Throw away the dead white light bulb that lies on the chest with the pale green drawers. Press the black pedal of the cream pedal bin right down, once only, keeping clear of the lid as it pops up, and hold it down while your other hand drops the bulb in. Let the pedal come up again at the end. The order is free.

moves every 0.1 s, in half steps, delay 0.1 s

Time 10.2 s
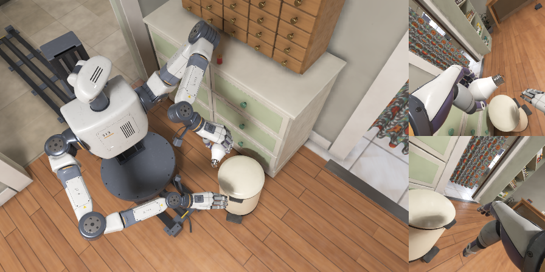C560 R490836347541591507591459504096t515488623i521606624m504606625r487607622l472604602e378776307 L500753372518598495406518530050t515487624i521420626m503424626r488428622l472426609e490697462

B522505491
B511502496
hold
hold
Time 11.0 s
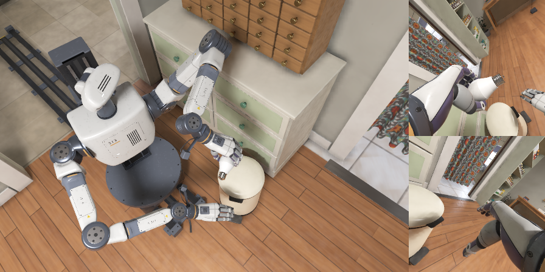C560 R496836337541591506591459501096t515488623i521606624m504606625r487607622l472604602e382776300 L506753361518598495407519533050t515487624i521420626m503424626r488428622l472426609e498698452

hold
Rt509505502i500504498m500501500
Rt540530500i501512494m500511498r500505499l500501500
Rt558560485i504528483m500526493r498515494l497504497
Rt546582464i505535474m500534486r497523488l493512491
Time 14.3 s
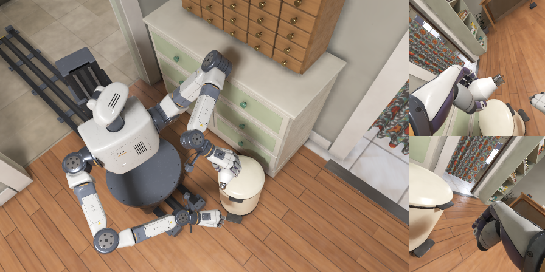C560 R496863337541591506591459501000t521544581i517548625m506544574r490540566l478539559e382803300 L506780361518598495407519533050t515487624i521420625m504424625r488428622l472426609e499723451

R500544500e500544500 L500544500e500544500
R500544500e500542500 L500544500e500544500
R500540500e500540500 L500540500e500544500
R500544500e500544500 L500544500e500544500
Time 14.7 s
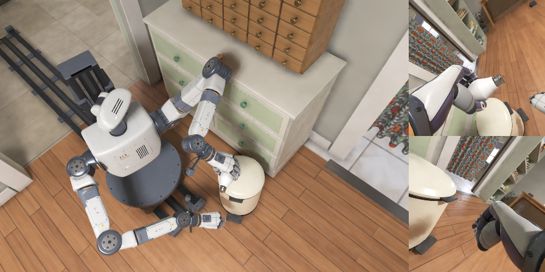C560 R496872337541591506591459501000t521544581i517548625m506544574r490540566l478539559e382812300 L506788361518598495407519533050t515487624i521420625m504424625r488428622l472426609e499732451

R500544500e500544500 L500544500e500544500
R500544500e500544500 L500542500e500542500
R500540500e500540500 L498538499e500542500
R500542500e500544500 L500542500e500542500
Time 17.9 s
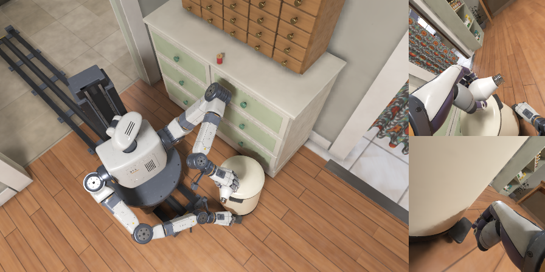C560 R509940356533594504594467501000t521544581i517548625m506544574r490540566l478539559e398874324 L506825361518598495407518533050t516487625i521420625m504424625r488428622l472426609e498770451

R504548506e495544543
R501540503e493536534
R500536500e495526528
R498538499e500520526
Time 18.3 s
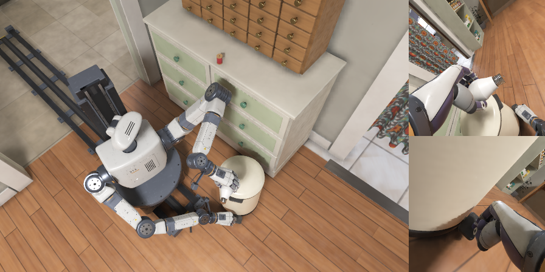C560 R510950358533594504595467501000t521544581i517547624m506544574r490540566l478539559e398882333 L506825361518598495407519533050t516487625i521420625m504424625r488428622l472426609e499770451

R496552500e503518529
R496558500i499503501e506518533
R493560501i499504501e506518533
R493550501i499505502e506514528
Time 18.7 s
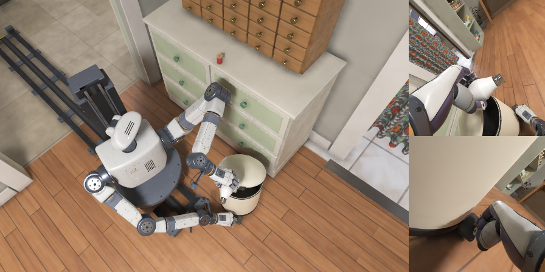C560 R511953357534594505594466501000t521544581i518545623m506544574r490540566l478539559e398885336 L505825361518598494408519533050t516487625i521420625m504424625r488428622l472426609e499770451

Re503508519
Ri500502501
hold
Ri499504501
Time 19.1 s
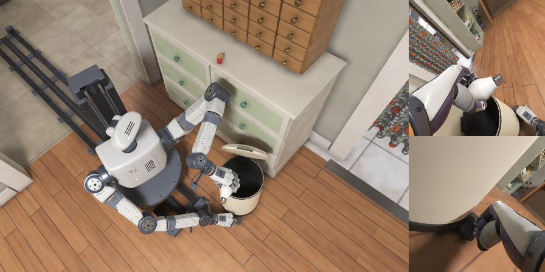C560 R511957358534594504594466501000t521544581i517546624m506544574r490540566l478539559e399886338 L505825361518598495407519533050t516487625i521420625m504424625r488428622l472426609e499770451

Ri499505502
L504508506500498500500
L509520521502496501500
L515536538504488502500t500482497
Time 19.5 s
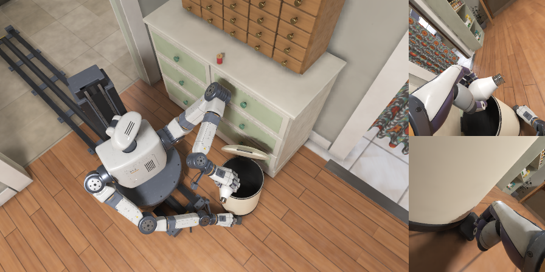C560 R511956358534594504594466501000t521544581i517546624m506544574r490540566l478539559e399886338 L506826362518598495407519532050t516487625i521420625m504424625r488428622l472426609e499770452

Ri499506502 L522550557508480501500
L524556562510472502500
L524556562510466502500
L521550554512464503500
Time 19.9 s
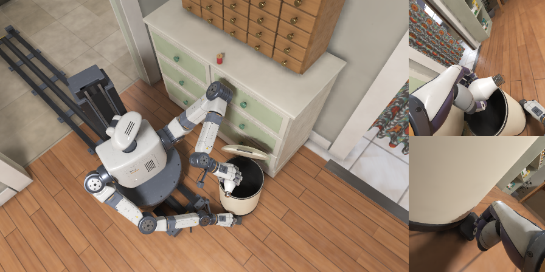C560 R511957358534594504594466501000t521544581i517546624m506544574r490540566l478539559e399886338 L510835374517598502403517519050t515487624i521420625m504424625r488428622l472426609e500773455

Ri499507502 L520548547513464501500
L518546540513464501500
L517546537513462501500
Ri499508502 L516550535512464503500
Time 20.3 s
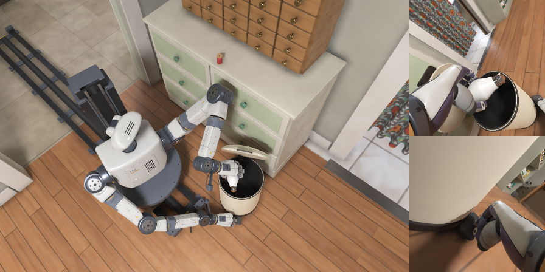C560 R511957358534594504594466501000t521544580i517546624m506544574r490540566l478539559e399886338 L513844383515598514401515495050t515487624i521420625m504424625r488428622l472426609e501773453

L514556529512466503500e514510460
L513568527510474502500e520518461
L512584524506484500500e526526463
Ri498509503 L508594518503492499500e528532464
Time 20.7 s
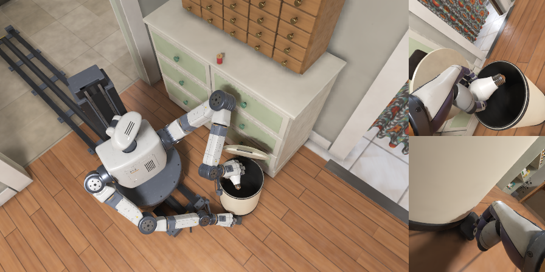C560 R511957358534594504594466501000t521544581i518546624m506544574r490540566l478539559e399886338 L516856390510597523404515476050t515487624i521420625m504424625r488428622l472426609e504775445

L505600513
Ri498510503 L503590508t500491499i500505499m500503499e529540466
Ri499508502 L501566503t500499500i500501500m500501500e530546480
L500540500t500502500i500498500m500498500r500498500l500498500e525538493
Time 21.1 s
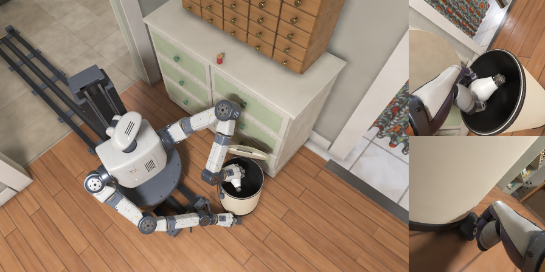C560 R511957358534594504594466501000t521544580i517547624m506544574r490540566l478539559e399886338 L516874393510597524405516474051t515488624i521420625m504424625r488428622l472426609e509782438

Ri498509503 L501520498t500504500i500496500m500496500r500495500l500495500
Ri498510503 Lt500509500i500489500m500488500r500484500l500487500
Lt500509500m500487500r500483500l501486500
Lt500505500i500495500
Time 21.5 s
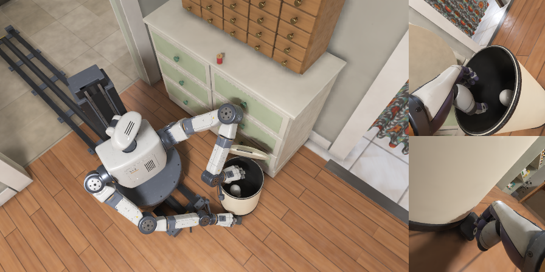C560 R511957358534594504594466501000t521544580i517547624m506544574r490540566l478539559e399886338 L516878392510597524405516474066t515495625i521411625m504416626r488417622l472415609e512787436

hold
Ri499509502 Ll500497499
hold
Ri498511503
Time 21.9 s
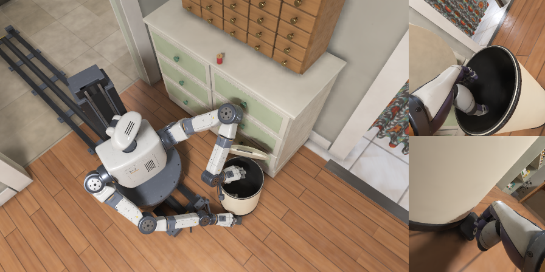C560 R511956358534594504594466501000t521544580i517548624m506544574r490540566l478539559e399886338 L516878392510597524405516474073t515498624i521409625m504409625r488409622l473408608e512787436

Ri498514504
hold
Ri498511503
Ri498510502
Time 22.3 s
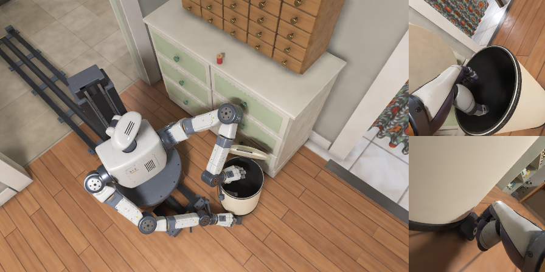C560 R511957358534594504594466501000t521544580i517550625m506544574r490540566l478539559e398886338 L516878392510597524405516474073t515498624i521409625m504409625r488409622l473407608e512787436

Ri499509502
hold
Ri500502501
Ri500501501
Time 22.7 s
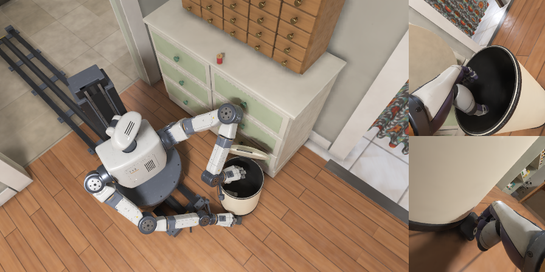C560 R511957358534594504594466501000t521544580i517551625m506544574r490540566l478539559e398886338 L516878392510597524405516474073t515498624i521409625m504409625r488409622l473407608e512787436

Ri500499500 L502500501
Ri500499500 L502484501501500503500
Ri500498499 L500464500
Ri500498499 L500436496
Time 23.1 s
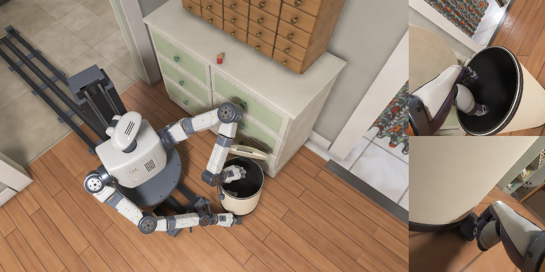C560 R511956358534594504594466501000t521544580i517549625m506544574r490540566l478539559e399886338 L516875393509597524405516474073t515498624i521409625m504409625r488409622l473407608e512786437

Ri500499500 L499416493
Ri500501500 L497406486500504500500
Ri500498499 L493410480497508501500
Ri501495498 L491420475496518500500e481478531
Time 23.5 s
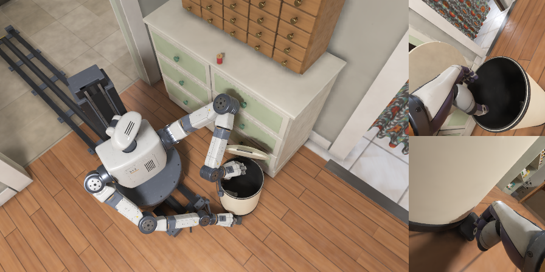C560 R511957358534594504594466501000t521544580i517548624m506544574r490540566l478539559e399886339 L516859391509597524404515475073t515498624i521409625m504409625r488409622l473407608e508780444

Ri501497498 L490434472494526500500e486488533
L489448468492532499500
L486454464490536498500
L485458462487536499500
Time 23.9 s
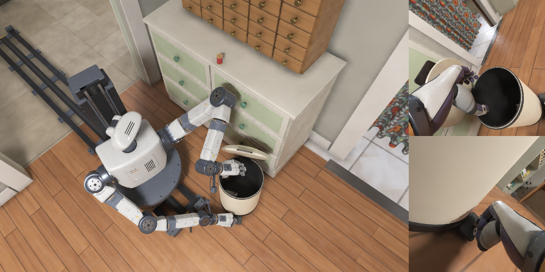C560 R511957358534594504594466501000t521544580i518547624m506544574r490540566l478539559e399886339 L513845384514598517401515492073t515498624i521409625m504409625r488409622l473407608e504777450

R494518500i500498499 L484460459487536499500
R494508500 L484458450487536499500
R492494499 L482454443489536500500
R494480500 L480448438489534500500
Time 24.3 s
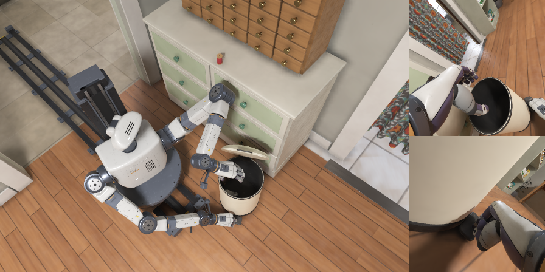C560 R511957358533594504594467501000t521544580i517546624m506544574r490540566l478539559e399886338 L510836375517598505403516516073t515498624i521409625m504409625r488409622l473407608e503776455

R498466499i500501500 L476444436489530500500
R502460501 L479454446492520499500
R501460498i499502501 L486468460496512500500
R499448493i499503501 L494484478
